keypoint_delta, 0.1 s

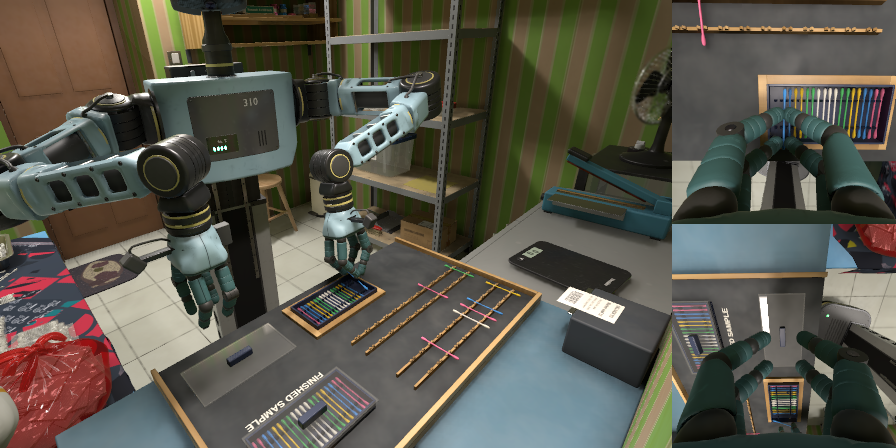R -206 347 455, 0 100 0, -68 0 73, 26, tips 19 -21 131, 19 21 131, -19 21 131, -19 -21 131. L 16 427 674, 15 97 -17, -73 0 -68, 0, tips 19 6 131, 19 -7 131, -19 -9 131, -19 8 131. Base. Camera 492, -2 43 90, 100 4 0

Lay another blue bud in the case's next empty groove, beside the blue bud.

R500500500503500497497500503t500500500i500500500m500500500r500500500 L500515498499501502499501503t500498499i500503498m500505498r500495498 B500500500
